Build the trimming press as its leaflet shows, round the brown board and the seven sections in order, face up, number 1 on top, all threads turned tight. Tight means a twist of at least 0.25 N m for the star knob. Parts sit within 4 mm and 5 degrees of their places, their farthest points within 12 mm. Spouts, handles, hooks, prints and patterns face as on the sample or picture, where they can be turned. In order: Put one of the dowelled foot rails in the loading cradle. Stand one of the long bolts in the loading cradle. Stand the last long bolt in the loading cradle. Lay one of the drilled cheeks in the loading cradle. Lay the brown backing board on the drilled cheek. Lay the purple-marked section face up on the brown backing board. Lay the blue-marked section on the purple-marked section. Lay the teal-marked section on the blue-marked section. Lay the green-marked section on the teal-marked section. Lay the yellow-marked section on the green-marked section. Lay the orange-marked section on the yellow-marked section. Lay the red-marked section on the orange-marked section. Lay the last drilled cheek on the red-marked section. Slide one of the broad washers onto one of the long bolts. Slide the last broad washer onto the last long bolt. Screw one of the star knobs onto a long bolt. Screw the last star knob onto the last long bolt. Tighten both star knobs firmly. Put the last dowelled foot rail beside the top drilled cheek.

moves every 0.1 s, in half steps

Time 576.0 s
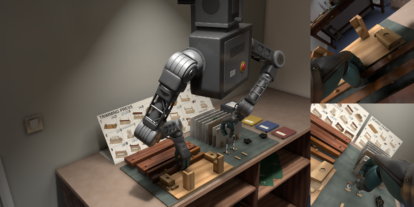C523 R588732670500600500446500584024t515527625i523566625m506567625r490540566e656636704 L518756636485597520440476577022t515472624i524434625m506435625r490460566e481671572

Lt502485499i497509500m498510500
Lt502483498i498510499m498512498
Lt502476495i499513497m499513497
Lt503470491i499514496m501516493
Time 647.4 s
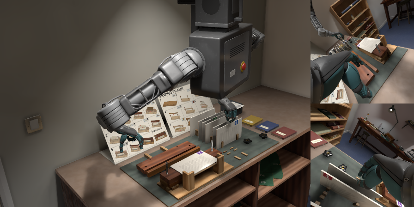C523 R597723700500600500562500421011t515534625i524559626m507560626r490540566e637611737 L456715618501600500404501471086t515504624i524403625m506403625r490460566e452631536

R500516500
R500530500
R500534500
R500526500
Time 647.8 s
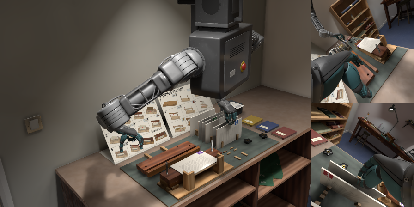C523 R597727700500600500562500421011t515534625i524559626m507560626r490540566e636615737 L456715618501600500404501471086t515504624i524403625m506403625r490460566e452631536

R500516500
hold
hold
hold
Rt500506500i500494500m500494500
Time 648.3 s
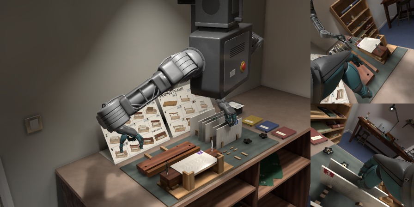C523 R597730700500600500562500421010t515534625i524559626m507560626r490540566e635616736 L456715618501600500404501471086t515504624i524403625m506403625r490460566e452631536

hold
Rt500506500i500493500m500494500
Rm500497499
Rt500508497i499496498m499496498
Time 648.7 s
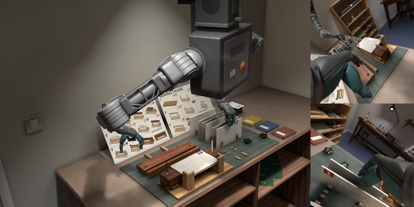C523 R597730700500600500562500421001t515538625i524554627m507554626r490540566e635616736 L456715618501600500404501471086t515504624i524403625m506403625r490460566e452631536

Rt501514494i498494496m499494496r500500497
Rt502519492i498492496m499492495
Rt502517493r500500497
R500488500i498491497r500500497
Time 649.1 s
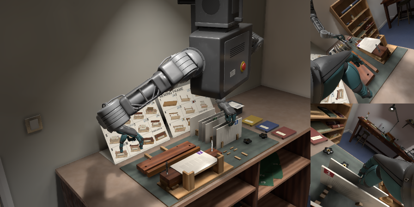C523 R597730700500600500562500421000t515540624i524554625m506554625r490540562e635616736 L456715618501600500404501471086t515504624i524403625m506403625r490460566e452631536

R500470500
R500448500r500500497
R498432500
R491432495r500501497
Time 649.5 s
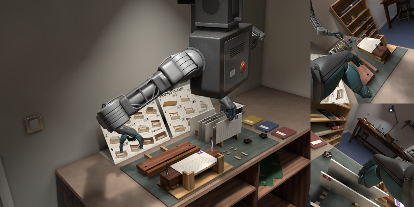C523 R597719700500600500562500421000t515539624i524553626m506554625r490540559e637609737 L456715618501600500404501471086t515504624i524403625m506403625r490460566e452631536

R480448486
R456470465
R430488446m500492497r500501499
R405492429498500500500
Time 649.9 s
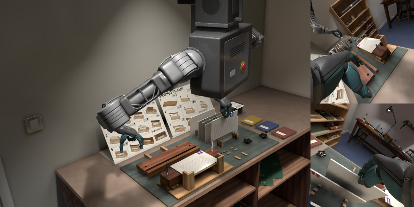C523 R586713692500600500562500421000t515540624i524553626m507554625r490542557e636612737 L456715618501600500404501471086t515504624i524403625m506403625r490460566e452631536

R394488421498500498500
R390474421496500498500r500501499
R392462421496500498500
R398450422496500498500
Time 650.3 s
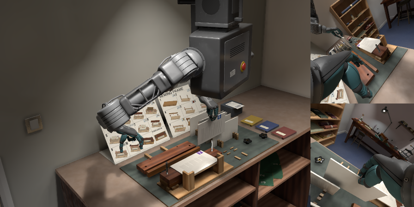C523 R564707676502600498562497421000t515540624i524553626m507554626r490543556e622634736 L456715618501600500404501471086t515504624i524403625m506403625r490460566e452631536

R405442417496500498500e395582484
R413436412496500498500
R424432407496500498500
R435432398496500498500
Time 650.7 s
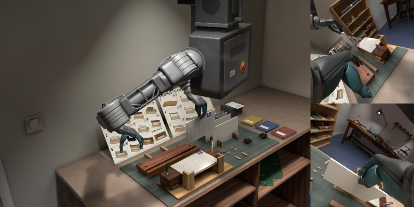C523 R549696660504600496562495422000t515540624i524553626m507554626r490543556e600650732 L456715618501600500404501471086t515504624i524403625m506403625r490460566e452631536

R448436389494500495500
R459444381494500495500
R474456374494500495500
R486474376494502497500
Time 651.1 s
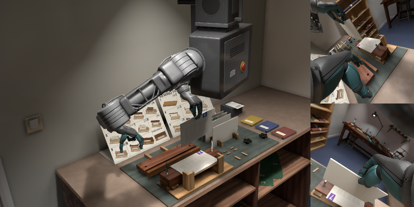C523 R540684636507600493562491422000t515540624i524553626m507554626r490543556e577661719 L456715618501600500404501471086t515504624i524403625m506403625r490460566e452631536

R497498383494502497500
R505526402
R508550426496500498500
R509564453
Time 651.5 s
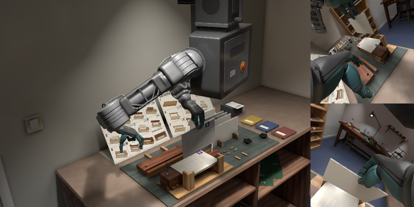C523 R541690614509599491561487422000t515540624i524553626m507554626r490543556e569667706 L456715618501600500404501471086t515504624i524403625m506403625r490460566e452631536

R507564475
R503546490498500500500
R500524498
hold
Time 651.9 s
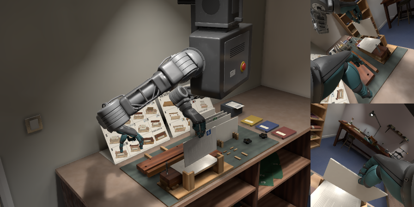C523 R542698612509599490561486422000t515540624i524553626m507554626r490543556e571669704 L456715618501600500404501471086t515504624i524403625m506403625r490460566e452631536

hold
R500500500
Rt503516494m498491495
hold
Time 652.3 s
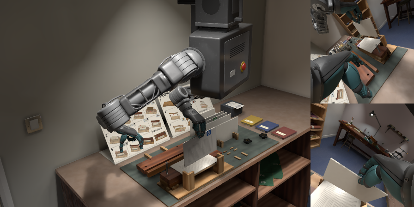C523 R542698612509599490561486422000t515540624i524553626m507554626r490543556e571669704 L456715618501600500404501471086t515504624i524403625m506403625r490460566e452631536

R498504498496502496500
R495512491492504483500
R491520489490504481500
R493524491491502487500
